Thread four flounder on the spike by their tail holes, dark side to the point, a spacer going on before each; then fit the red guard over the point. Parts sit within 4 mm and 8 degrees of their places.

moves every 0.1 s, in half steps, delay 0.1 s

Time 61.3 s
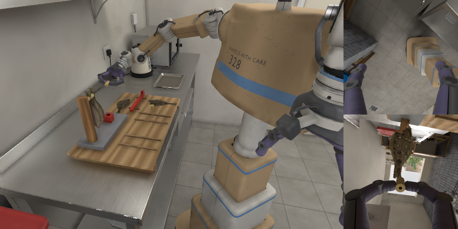C534 R430596461480512403598508481011t500485629i500513630e497556530 L553566308500600500454500589126t500575646i500426647e608487303

R501498487486502495500
hold
hold
hold
hold
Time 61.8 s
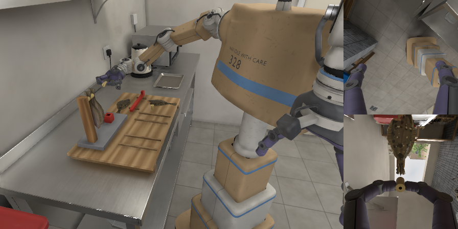C534 R429595459479500402598500479011t500485629i500513630e497564526 L553566308500600500454500589126t500575646i500426647e608487303

hold
R504496498
R505496497
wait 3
R503496497
R501496493
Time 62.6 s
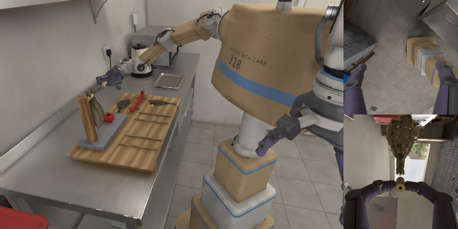C534 R429595458479500402598500479011t500485629i500513630e497564526 L553566308500600500454500589126t500575646i500426647e608487303

R501498487
R499498483
R499496480
R499496480
R499496475
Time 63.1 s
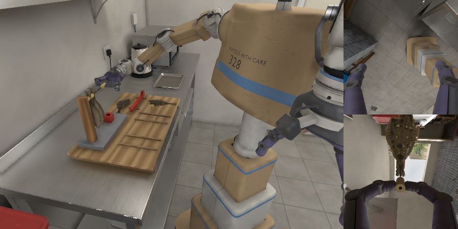C534 R428595455479500402598500479011t500485629i500513630e496564525 L553566308500600500454500589126t500575646i500426647e608487303

R495496466
R492496455
R492498447
R492496449
R495496455
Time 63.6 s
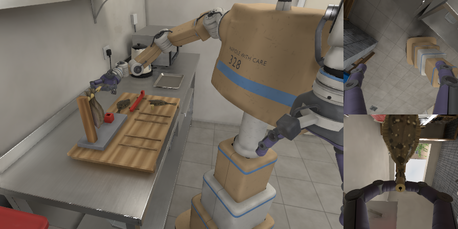C534 R426595446479500402598500479011t500485629i500513630e493564521 L553566308500600500454500589126t500575646i500426647e608487303

R497496470
R499496483i500496498
Rt500501500i500498500
R503498500t500499500i500501500
Rt500497500i500503500
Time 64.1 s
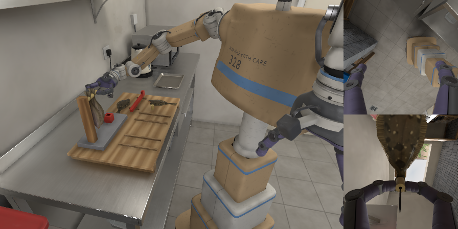C534 R424595438479500402598500479011t500485630i500513630e491564517 L553566308500600500454500589126t500575646i500426647e608487303

Rt500495500i500505500
Rt500494500i500507500
Rt500497500i500505500
hold
hold
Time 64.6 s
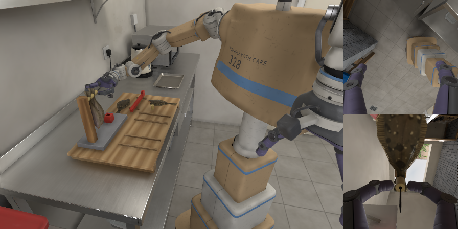C534 R424596438479500402598500479024t500479630i500519631e491564517 L553566308500600500454500589126t500575646i500426647e608487303

hold
R504496501
hold
hold
hold
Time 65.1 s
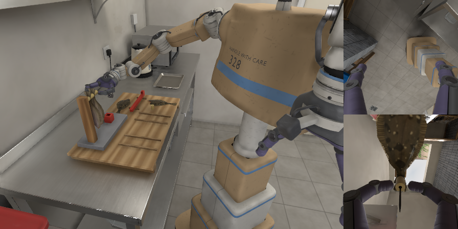C534 R424596438479500402598500479024t500480630i500520631e491564517 L553566308500600500454500589126t500575646i500426647e608487303

hold
hold
hold
R505496510
R508496524
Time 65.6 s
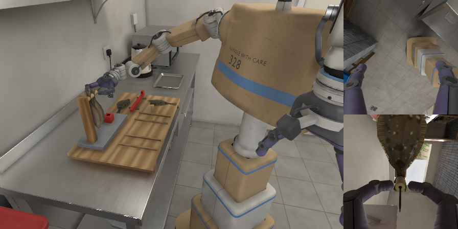C534 R424596438479500402598500479024t500480630i500520631e491564517 L553566308500600500454500589126t500575646i500426647e608487303

R514496545
R519498563504500498500
R520502580518500498500
R522510587535498494500
R516524581551498492500
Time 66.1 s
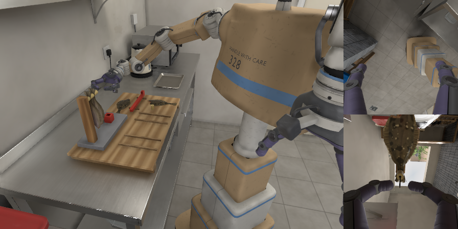C534 R427596451478506403598500478024t500480630i500520631e495560525 L553566308500600500454500589126t500575646i500426647e608487303

R514538569562498488500
R513550566574498486500
R515568562584498484500
R513582563597496482500
R510594558601494480500
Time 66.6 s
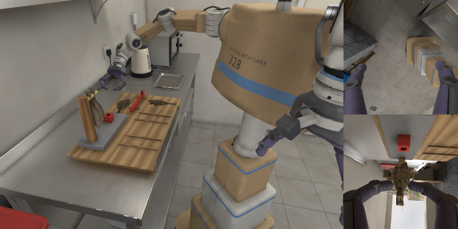C534 R430610471483561423598502480024t500480630i500520631e496540533 L553566308500600500454500589126t500575646i500426647e608487303

R505596548601494480500e419488384
R502588534588494483500e425512365
R502570518569496486500e439530370
R505548507545496492500
R506528500522498496500
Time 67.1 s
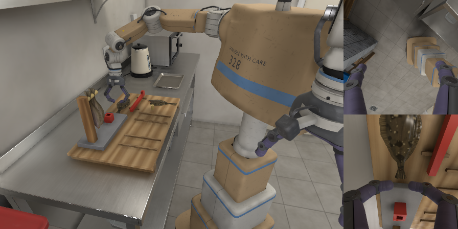C534 R432635485498599489599500485024t500480630i500520631e480538507 L553566308500600500454500589126t500575646i500426647e608487303

R504512498510500498500
hold
hold
hold
hold
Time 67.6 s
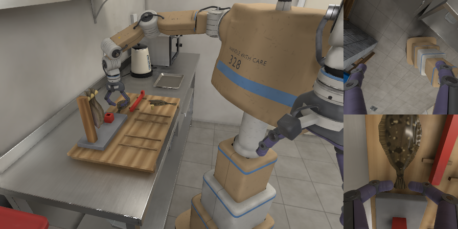C534 R432639486501600500599499486024t500480630i500520631e478541499 L553566308500600500454500589126t500575646i500426647e608487303

R503506497500500503500
R503516497
R504526498
R503532497t500501500i500499500
R501526499t500503499i500496498
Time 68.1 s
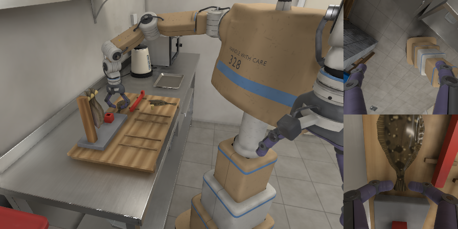C534 R432643485500600500599500486024t500480630i500520631e478543499 L553566308500600500454500589126t500575646i500426647e608487303

R503516500t500501500i500499500
R504506501t500502500i500497499
Rt500503499i500495498
Rt500504498i500494497
Rt500504499i500494498
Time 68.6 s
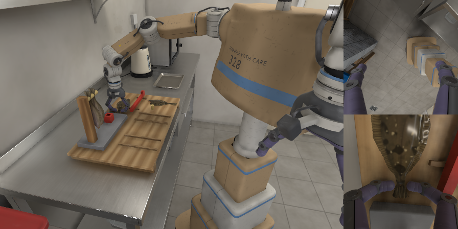C534 R432647485500600500599500486018t500482629i500517629e478547497 L553566308500600500454500589126t500575646i500426647e608487303

Rt500504499i500496499
Ri500496499
hold
Rt500501500i500498500
Ri500499500
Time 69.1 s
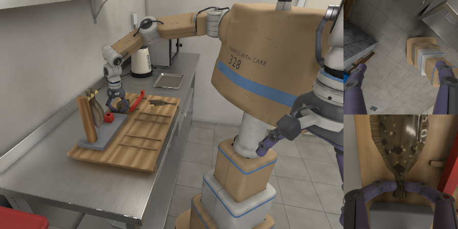C534 R432647485500600500599500486012t500485629i500514629e478547497 L553566308500600500454500589126t500575646i500426647e608487303

hold
Ri500498500
hold
R503490500
R503482500501498501500t500502500
R504462501
R504442501499500499500i500497499
R504418498489500501500
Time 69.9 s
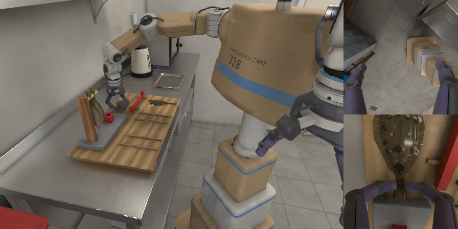C534 R432644485499600500599501487012t500486629i500514630e478544498 L553566308500600500454500589126t500575646i500426647e608487303

R505402494478502504500t500502499
R505394486454502510500t500503499i500496498
R504396474430504512500i500495498
R501400457407504516500i500494497
R497412446398504518500t500503498i500493496
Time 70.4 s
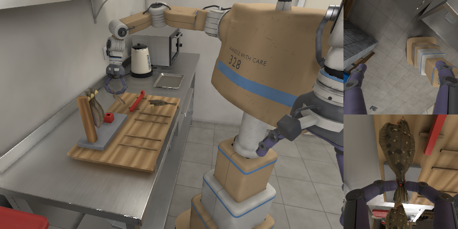C534 R432617479491592461599503484010t500487629i500514630e487534520 L553566308500600500454500589126t500575646i500426647e608487303

R494426446403504518500t500504498
R494442449416502516500
R494454449423502514500i500492496
R496464448426502514500
R500472449428500514500
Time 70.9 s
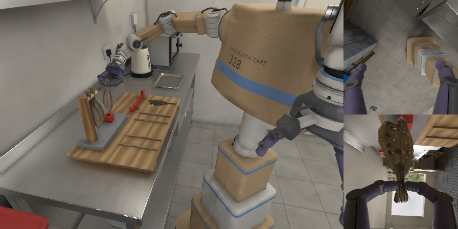C534 R429599464480535408598502480009t500488629i500513630e498544534 L553566308500600500454500589126t500575646i500426647e608487303

R505486461445500510500
R506498476465502506500
R505500486482502502500t500502500i500493495
Ri500494496
Rt500500501i500497497
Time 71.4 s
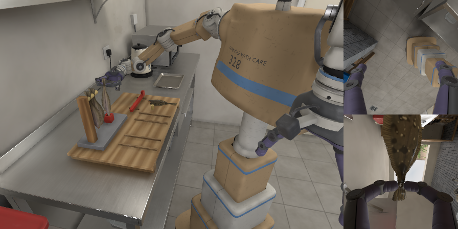C534 R428596456479501402598500479009t500487629i500513630e498563527 L553566308500600500454500589126t500575646i500426647e608487303

hold
hold
hold
Rt500502499i500498500
Rt500502499
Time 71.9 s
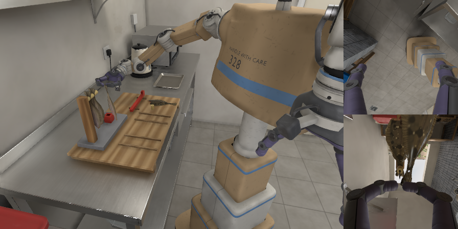C534 R429596456479500402598500479006t500487630i500510628e498564526 L553566308500600500454500589126t500575646i500426647e608487303

Rt500504501i500498503
Rt500504501i500498502
R503496497i500497502
Rt500504500i500496500
Rt500500499i500498499
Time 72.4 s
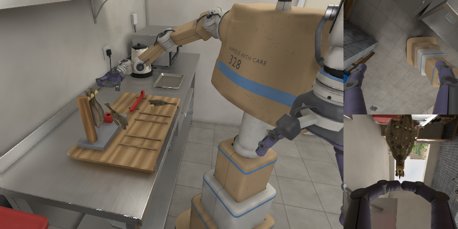C534 R429596456479500402598500479000t500492630i500508630e498564526 L553566308500600500454500589126t500575646i500426647e608487303

Rt500503498i500495497
Rt500502499i500497498
Rt500503499i500496498
R504498504501500496500t500501499i500498498
R505498510506502487500t500494500i500505500
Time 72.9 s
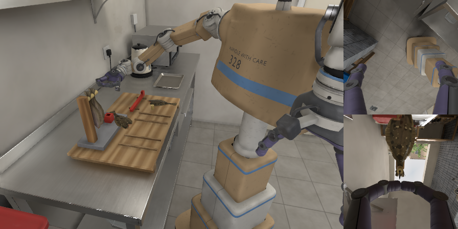C534 R429596456479500402598500479000t500493630i500506630e498564526 L553566308500600500454500589126t500575646i500426647e608487303

R507500517513504471500t500488501i500512501
R508506524522506452500t500487501i500513501
R508516526530514430500
R508524526538522416500
R511532523542530411500
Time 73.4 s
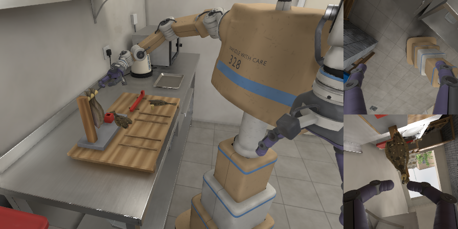C534 R429600461477528407587463468022t500480630i500519631e499552533 L553566308500600500454500589126t500575646i500426647e608487303

R511540518545538411500
R511546512545548414500
R507548507547554421500
R506552503547562430500
R506554500550570435500
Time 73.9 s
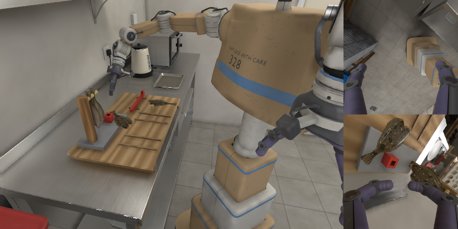C534 R431613466484576437520440423024t500479630i500520631e495543530 L553566308500600500454500589126t500575646i500426647e608487303

R504554498552576445500
R504552496554580455500e439500386
R504550493551576465500e442500373
R504544493544566475500e455504371
R504532496533546484500e471504388
